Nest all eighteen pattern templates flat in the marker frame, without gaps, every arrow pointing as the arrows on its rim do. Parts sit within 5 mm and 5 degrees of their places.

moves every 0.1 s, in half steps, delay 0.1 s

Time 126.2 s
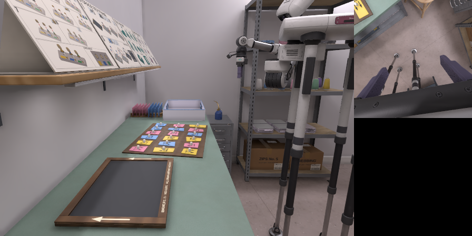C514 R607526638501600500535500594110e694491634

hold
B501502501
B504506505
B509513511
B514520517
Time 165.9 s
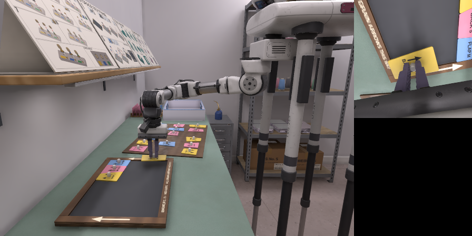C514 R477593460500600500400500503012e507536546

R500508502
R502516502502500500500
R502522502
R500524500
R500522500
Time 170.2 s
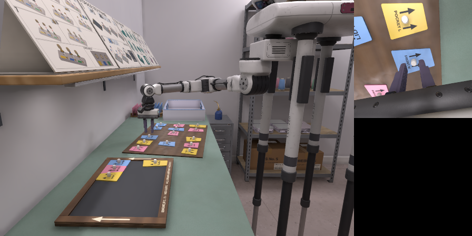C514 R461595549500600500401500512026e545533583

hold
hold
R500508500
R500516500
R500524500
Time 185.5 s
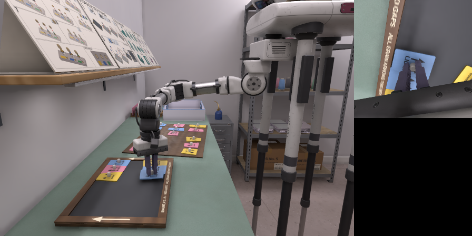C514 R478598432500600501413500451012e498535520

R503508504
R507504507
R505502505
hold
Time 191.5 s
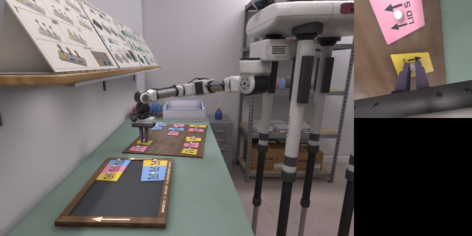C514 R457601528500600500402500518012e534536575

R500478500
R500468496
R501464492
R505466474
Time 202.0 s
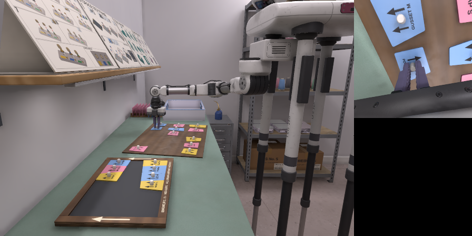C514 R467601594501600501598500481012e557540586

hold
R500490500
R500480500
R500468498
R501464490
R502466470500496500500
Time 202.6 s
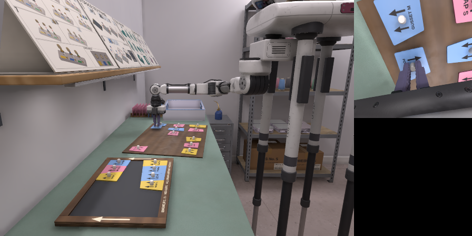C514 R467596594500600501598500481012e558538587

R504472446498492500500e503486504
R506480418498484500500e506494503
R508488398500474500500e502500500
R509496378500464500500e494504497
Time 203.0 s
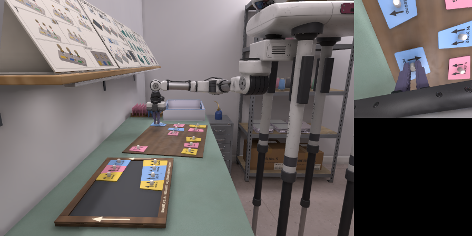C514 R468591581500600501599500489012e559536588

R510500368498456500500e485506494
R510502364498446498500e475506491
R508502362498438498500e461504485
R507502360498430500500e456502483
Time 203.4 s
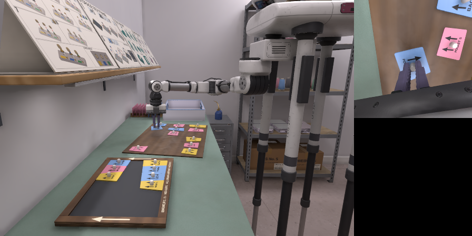C514 R470591557500600501598500518012e556537587

R507500360498426500500e446500477
R506500362500424500500e437500470
R506500362500424500500e430498463
R507500360498426500500e427498457
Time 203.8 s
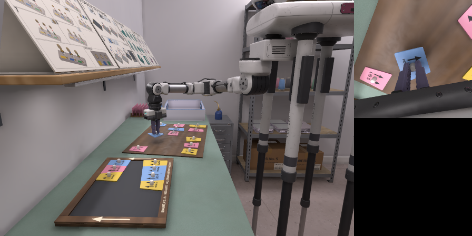C514 R472591524500600501571499571012e541537580

R507498360498426500500e422498448
R504496362500426500500e419496440
R504498362500424500500e416492429
R504498362498424500500e417492420
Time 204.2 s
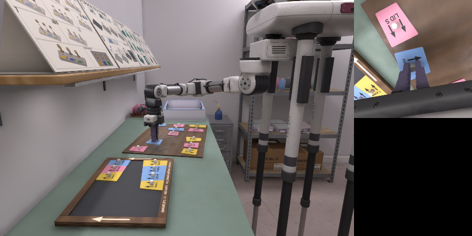C514 R474590495500600501524499597012e524536567

R504498362498426500500e422492414
R506496362498426500500e427494407
R506498362500426500500e430494395
R506500362500424500500e437494388
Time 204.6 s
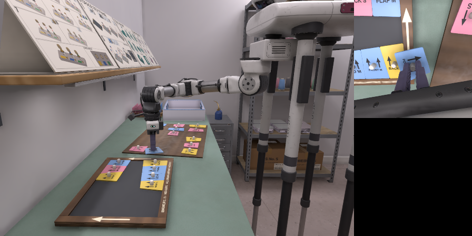C514 R475590466501600500469500595012e508534547

R505500360498424500500e445490385
R506500362498426500500
R506502362498426502500
R506504362498428502500e473496370
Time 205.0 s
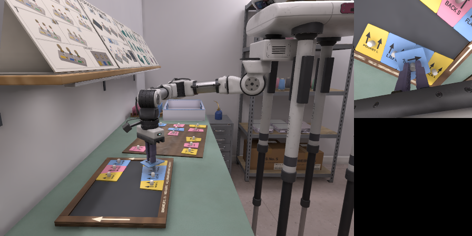C514 R477590437501600501424500565012e498533521

R506504362498434502500e483492371
R506506366500442502500e493492370
R505508372500450500500e505498376
R504508384498460500500e512498387
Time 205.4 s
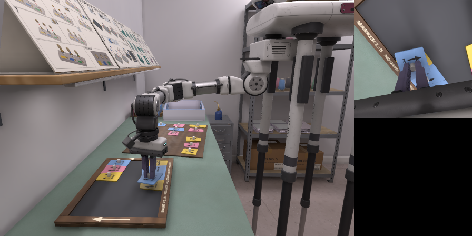C514 R479591408500600501403500524012e496532493

R504508400498470502500
R503506428498480502500
R500504454500490500500
R497504477500496500500
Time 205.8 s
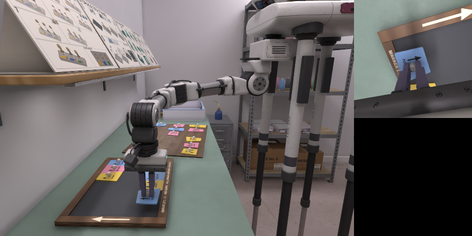C514 R480593389500600500400500503012e499532477

R499502490
hold
hold
hold
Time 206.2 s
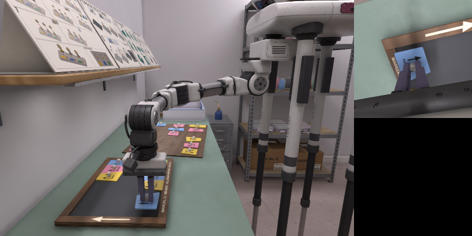C514 R480593387500600500400500502012e500532475

hold
R498508500498500502500
R498518500
R498524500498500500500
R498522500
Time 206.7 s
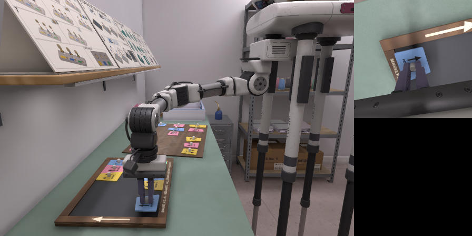C514 R479596387500600499400500502012e500534476

R500518500
R500514500
R502508498
R504504497
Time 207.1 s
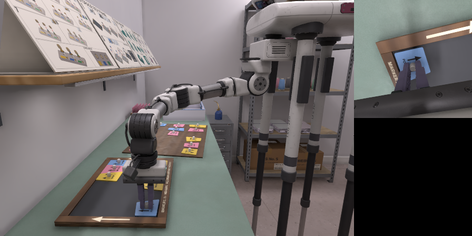C514 R479599387500600499400500502012e500535476

R505502495
R505502495
hold
hold
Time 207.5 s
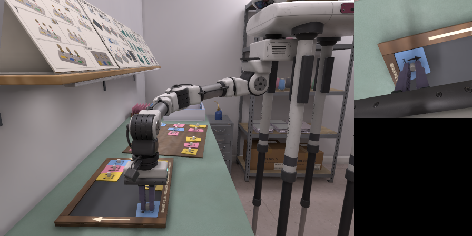C514 R480599386500600499400500502012e500536475

hold
R500500498500500500514
hold
hold
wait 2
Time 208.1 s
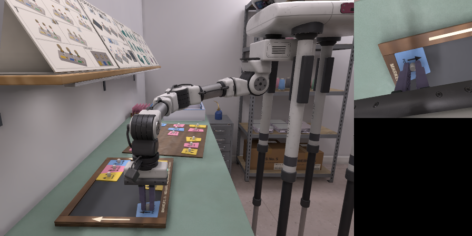C514 R480599386500600499400500502024e500536474

hold
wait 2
R500492500
R500484502e498486504
R500474504e496480503
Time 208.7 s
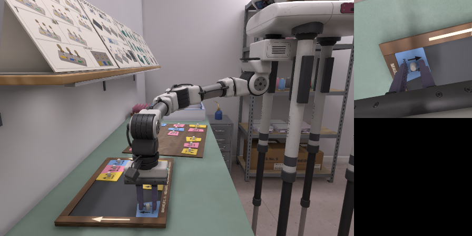C514 R480598386500600499400500502026e500534475

R501470510
R501470526
R499470546
R498476570
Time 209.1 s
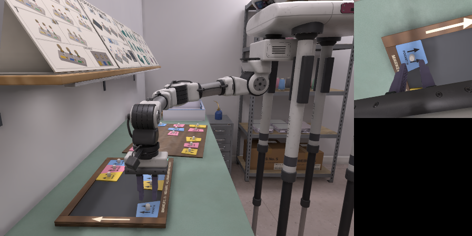C514 R480592391499600499400499502026e498531481

R497484590e483494591
R495490610e487494609
R495494622500502498500e494496620
R496498631e503504625
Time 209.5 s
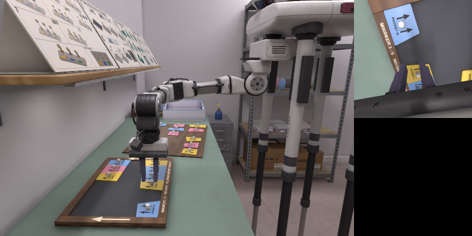C514 R479589413499600499400499503026e495530503

R496500636500504498500e513502628
R496502638e523502628
R495504640502504500500e533500627
R495504640e544504624
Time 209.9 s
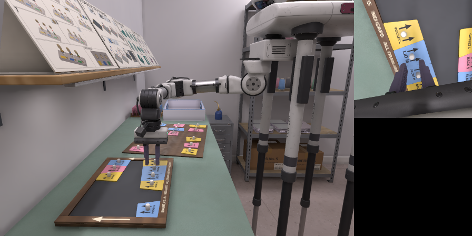C514 R478589438500600499400500505026e498531524

R495506640502504498500e552504619
R497506641500504498500e561500614
R497506641500504498500e568498607
R496506638e576500604
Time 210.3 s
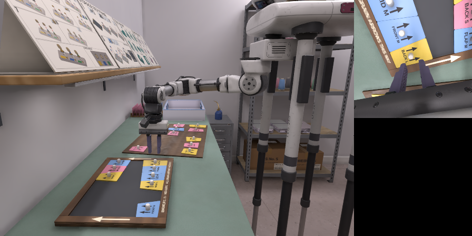C514 R477590471500600499400500508026e513531555

R496506638502504500500e580498592
R496506638502504500500e585498585
R498504639502504500500e586496575
R498504639500504498500e587496567
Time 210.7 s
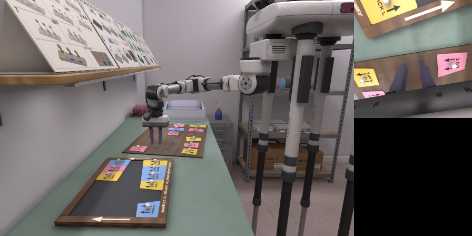C514 R476591500500600499401500511026e530531573

R496504638500504498500e586494559
R495504640502504500500e581492548
R496504638502504500500e576496539
R496502638502504500500e571496533
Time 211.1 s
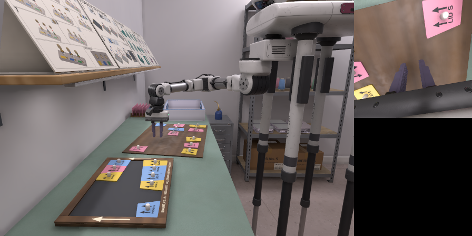C514 R475592529500600499401500513026e548530584

R496502638502504500500e561494525
R496502638502504500500e556496521
R498502639500504500500e548498516
R498504639500504500500e535498510
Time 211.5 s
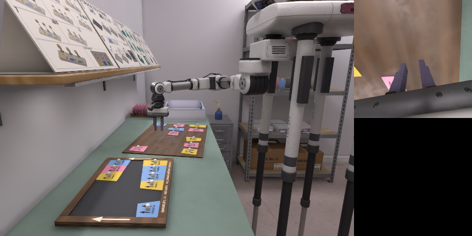C514 R474593558500600499401500516026e560530589

R498504639502504500500e525498507
R496504636e516498504
R496504634502502500500e506496503
R497504629502504500500e500498500
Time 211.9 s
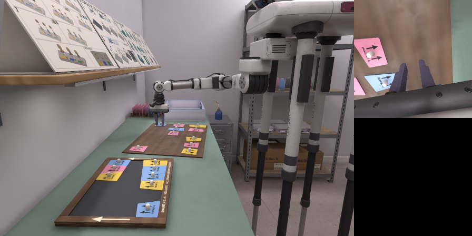C514 R473593587500600500402500518026e563529590

R496504618e490504497
R496504602e480496496
R498506586
R497504562
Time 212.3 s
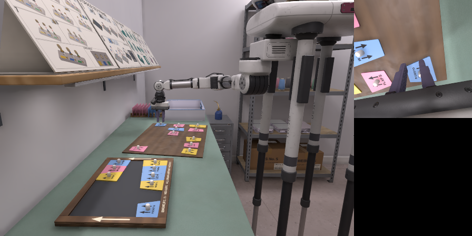C514 R472594609500600500402500520026e560529589

R497504538
R498502518
R499500510500502500500
R500500504
